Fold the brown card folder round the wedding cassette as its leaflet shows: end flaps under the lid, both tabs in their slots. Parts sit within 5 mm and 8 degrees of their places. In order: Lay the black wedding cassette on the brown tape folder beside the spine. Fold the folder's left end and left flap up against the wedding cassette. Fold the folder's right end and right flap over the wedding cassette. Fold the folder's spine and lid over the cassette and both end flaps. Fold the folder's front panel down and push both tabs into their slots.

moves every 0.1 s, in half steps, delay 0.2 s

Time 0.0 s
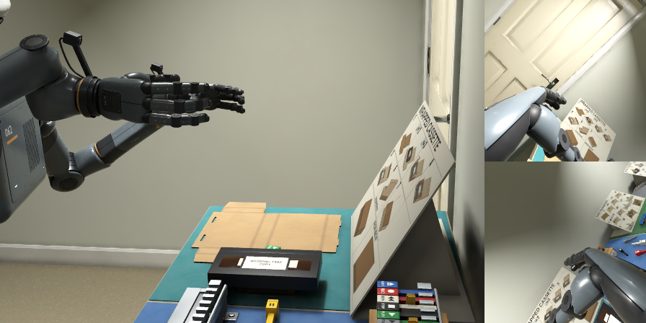C517 R477542506589504546545508411096t517487622i529606624m506607625r482607621e361558449 L483575631535506406406506465096t517513622i529394624m506393625r482393621e373628676

hold
B502500494
B506500479
B510500462
R503502495 L505500494 B512499453
B511500458
L499500498 B507500476
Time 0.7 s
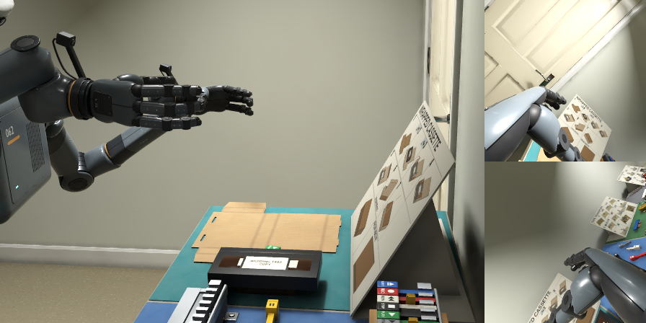C517 R475542498592504539539507408096t517487622i529606624m506607625r482607621e357558449 L489575622528506404404506472096t517513622i529394624m506393625r482393621e380628675

R497498503
R498496507 L496500507
hold
hold
R501502498
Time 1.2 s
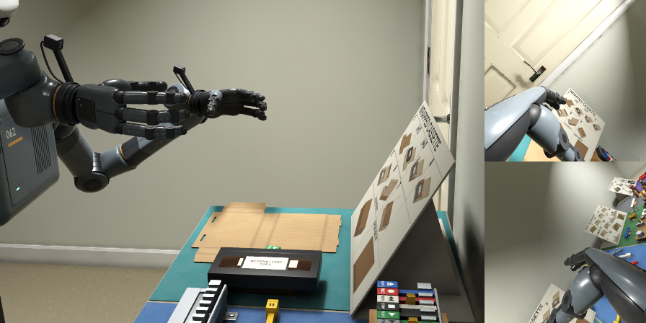C517 R472541490594504534533507406096t517487622i529606623m506607625r482607621e349559448 L494575613522506403403506478096t517513622i529394624m506393625r482393621e392628672

hold
L499498502
hold
hold
hold
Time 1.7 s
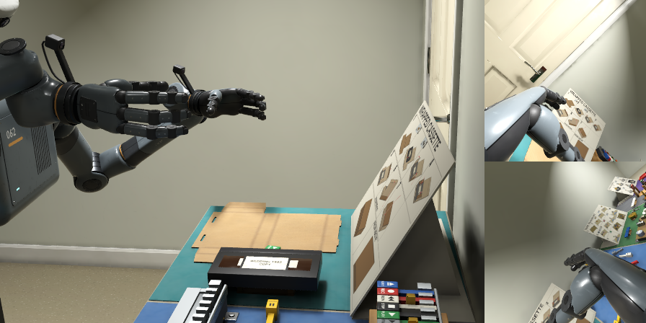C517 R472542490594504534533508406096t517487622i529606623m506607625r482607621e350558448 L494575613522506403403506478096t517513622i529394624m506393625r482393621e391628672

Rt500499499i500502499
Rt500492497i501509496m500505498r500502499
Rt500484492i502516491m500512493r499509495
Rt500480488i503522484m500520486r498516490
Rt500483487i502517487m500515488r498517488
Ri501511490m500510492
Rt500495495i501505494m500507494r499507494
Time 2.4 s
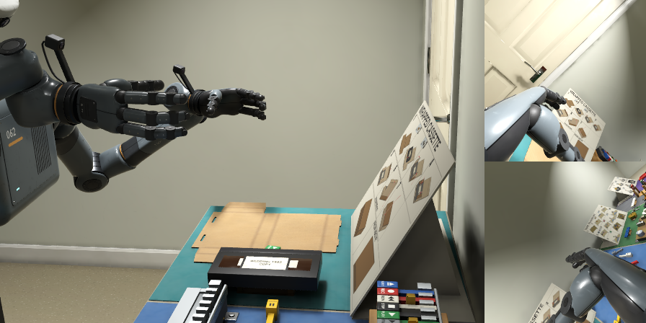C517 R472542490594504534533508406096t517473615i531619617m506618618r481615617e350558448 L494575613522506403403506478096t517513622i529394624m506393625r482393621e391628672

Rr499506494
Rt500501500i500498500m500501499r500502498 Lr500501500
R499500496503500503500t500505503i499495504m500495504r500498502 L500500500496502501500t500495502i499506501m500506500r501506500
R500500492509500508500m500495504 L502502499489502505500t500489502i499511501m500512500r501512500
R499500484517498516500t500503502m500497503r500497503 L503504497478506511500i499511501m500512500r501512500
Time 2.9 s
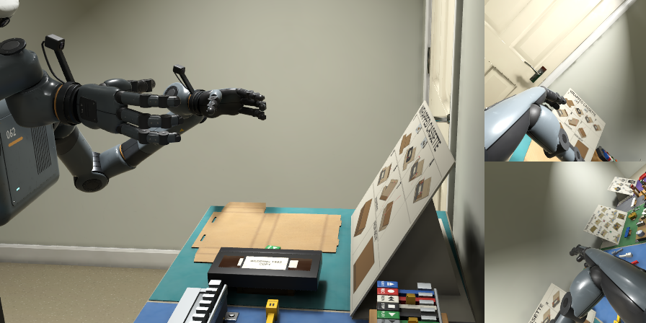C517 R472542490594504534533508406096t517463606i532629606m506630608r480629605e350558448 L494575613522506403403506478096t517513622i529394624m506393625r482393621e391628672

R496500474528496525500t500502502i500501500m500501500 L507506494465510517500t500489500i499512500m500512500r501512500
R495500464541492532500t500505504i500499501m500499501 L508508491454512522500t500490500i499512500m500512500r501512500
R496502457548490536500t500501501i500500501m500499500 L509510489445514527500t500490500i499511500m500512500r501512500
R495506456554486534500t500499499i500499501m500499501 L511512486440516529500t500488500i499511500m500512500r501512500
R494510458557480529500 L513510488440516531500t500489500i500505500m500505500r500505500
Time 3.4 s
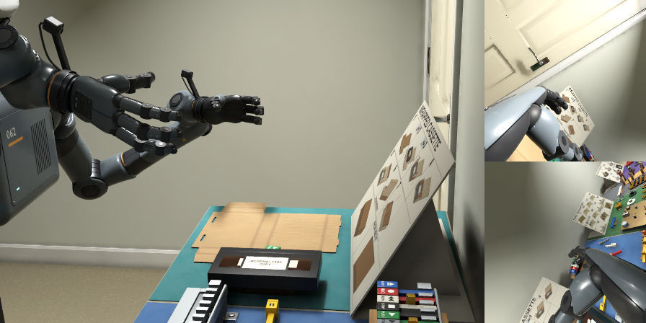C517 R472542486592511537532528410096t517469610i531626610m506626612r480625609e349560448 L495575612517488402402493484074t517500624i528409625m506408625r483408621e391633666

R495518462559478522500i500499500 L513510488441516532500t500497500i500505500m500505500r500504500
R498524465561476515500 L512508486441516532500t500498500
R501532468563478508500e490526501 L514508483443516532500t500501500i500501500m500501500
R507538475565482501500 L516508483443516534500t500493499i500504499m500502499
R514546483566486499500 L518506482444516536500t500498500i500501500m500501500
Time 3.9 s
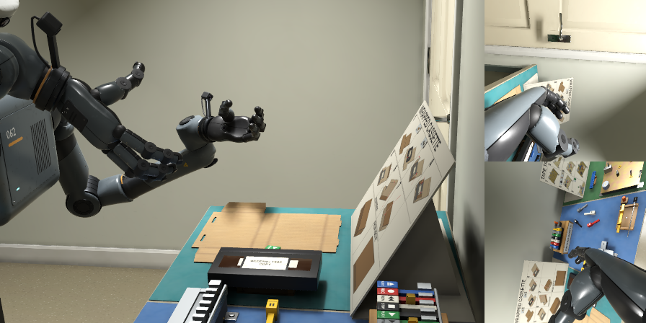C517 R470546475579508560531579448096t517469610i531624611m506625613r480625609e347564448 L498576610514438423409462514049t517487624i526422625m506421625r485421621e390639652

R522550491568488496500 L518506484444516538500t500496500i500502500m500502500e497504484
R534556500568492496500 L520506484445516540500t500501500i500498500m500500501e498502494
R545560511568498496500 L520508482447516539500e499504490
R558562526567504501500 L520506482447516539500m500499500e502504485
R569566536566508505500 L521506479448516541500
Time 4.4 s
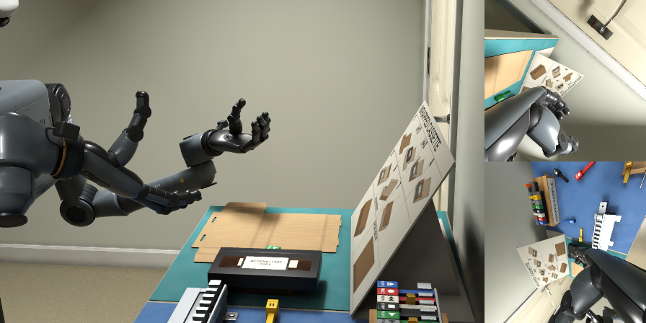C517 R475557470570468563535593508096t517469610i531624611m506625613r480625609e348576448 L504577606531414460429451551043t517483624i526424625m506423625r485422621e390642644

R578566545562512511500 L521504479449516540500
R585564552558514514500 L520506482451516538500
R586560556554516519500 L518506482455516537500
R584556558549516523500 L517506480460514533500
R582550559545516526500 L515504481462514532500
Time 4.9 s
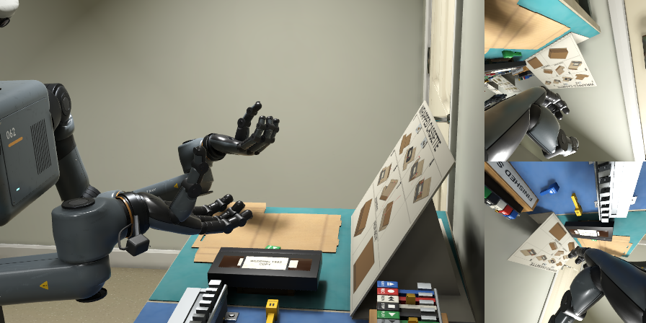C517 R495573478577443530534575556096t517469610i531624611m506625613r480625609e361594449 L510579602559419495456463582045t517484624i526422624m506422625r485422621e392642642

R578546558542514527500 L516506483464514532500
R574544559538514530500 L513508481464516532500
R572542558535514533500 L511506482466516533500
R567538555534516536500 L511508480469516535500
R560534553530516537500 L511508482469514535500
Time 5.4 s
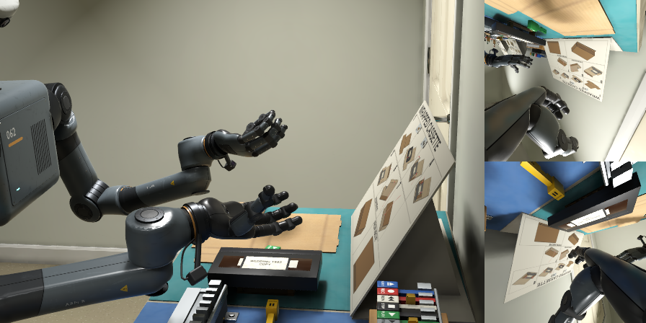C517 R517587493590457497528554579096t517469610i531624611m506625613r480625609e382603454 L515581598581442510477485596045t517484624i526422624m506422625r485422621e397640648

R550532550529516539500 L507510481469514536500
R539528545528518544500 L504508480470514538500
R527526540525520549500 L504508480470512540500
R517524537524520553500e560412513 L503510482472512540500
R504522528526520557500e553412517 L501512481473512544500
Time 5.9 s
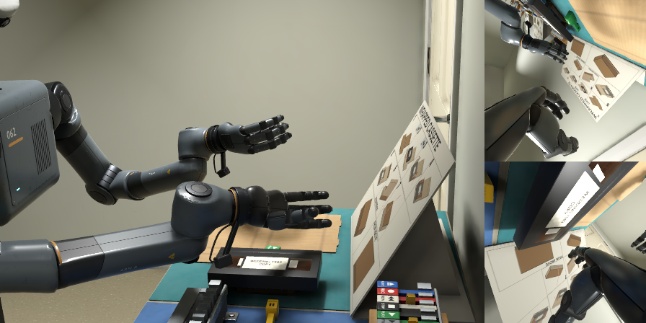C517 R533599506597494476525539589096t517469610i531624611m506625613r480625609e402590456 L518585592596476511492509599046t517484624i526422624m506422625r485422621e406632660

R493522525527518561500e546414520 L497514478473512548500e536462529
R484516515527518563500e537424520 L495516476472512552500
R474514512527518563500 L493520475471512557500
R468512505528516565500 L489524478472512561500
R465512500528514565500 L483528478475512564500
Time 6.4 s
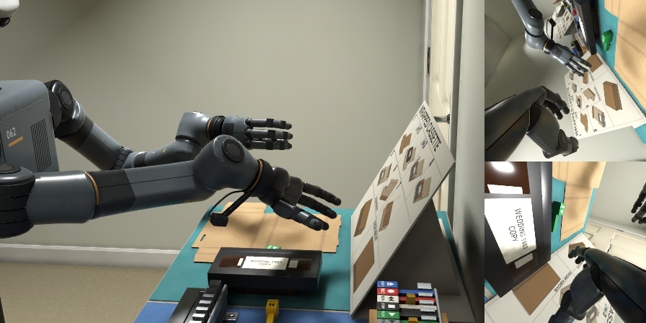C517 R533606512580548464523531592096t517469610i531624611m506625613r480625609e415568461 L518591586598519500493532594046t517484624i526422624m506422625r485422621e415622668

R464508498529512562500 L479534479475512564500
R461508495531512562500 L475540480473512564500
R460508491534510563500 L470548482473510564500e510480514
R459510489537508560500 L466554485473510562500e502492508
R462510491535506554500 L467556487474508558500
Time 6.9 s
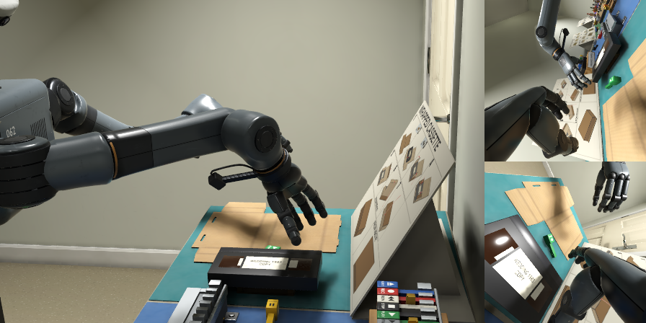C517 R522611512535590475520519596096t517469610i531624611m506625613r480625609e422562467 L513601580571568480480547586046t517484624i526422624m506422625r485422621e422611675

R466510490533506548500 L468552491476508551500
R474508491526504538500 L473544494481506539500
R483506493516504525500 L484530496487502527500
R491504497508502512500 L491514497492502515500
L496504499
